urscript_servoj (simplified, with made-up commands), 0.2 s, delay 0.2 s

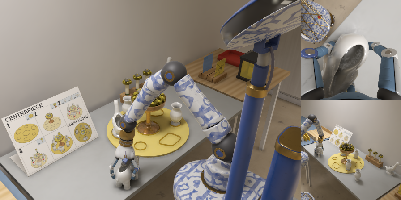R joints -1 42 16 112 8 29 -8, 455 166 58, -9 24 -97, 97 25 -3, 79, tips 0 -50 146, 40 24 146, -39 23 146. Torso joints 580. Base. Camera -332 894 1130, 55 -64 -53, -75 -66 1
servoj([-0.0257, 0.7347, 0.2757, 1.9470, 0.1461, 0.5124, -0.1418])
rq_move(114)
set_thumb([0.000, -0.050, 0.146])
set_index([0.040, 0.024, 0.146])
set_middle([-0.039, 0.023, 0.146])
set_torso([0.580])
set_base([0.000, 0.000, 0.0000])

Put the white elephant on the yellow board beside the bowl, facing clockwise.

servoj([-0.0199, 0.6638, 0.2817, 1.9562, 0.1516, 0.5719, -0.1306])
rq_move(140)
set_thumb([0.000, -0.031, 0.143])
set_index([0.017, 0.009, 0.140])
set_middle([-0.016, 0.009, 0.140])
set_base([0.000, 0.000, 0.0001])
